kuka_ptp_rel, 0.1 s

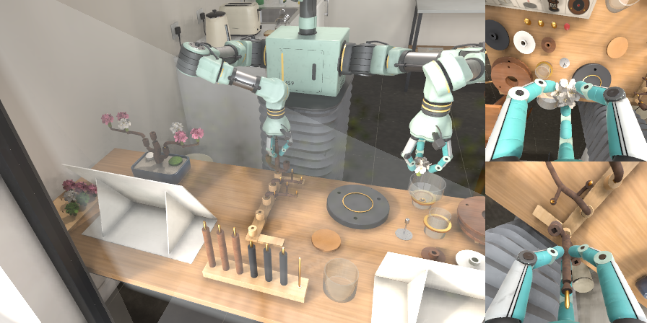R joints 106 12 -112 128 -110 78 -14, 326 -16 871, 0 0 -100, 25 -97 0, 11, tips 0 -13 146, 12 7 146, -12 7 145. L joints 114 63 -100 90 -124 126 -66, 478 434 1020, 0 0 -100, 65 -76 0, 34, tips 0 24 146, 23 -13 146, -21 -12 146. Torso joints 305. Base. Camera 1324 362 1577, -73 -38 -57, -41 91 -8

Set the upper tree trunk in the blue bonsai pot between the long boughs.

R: GRIP(0.0)
L: GRIP(19.0)
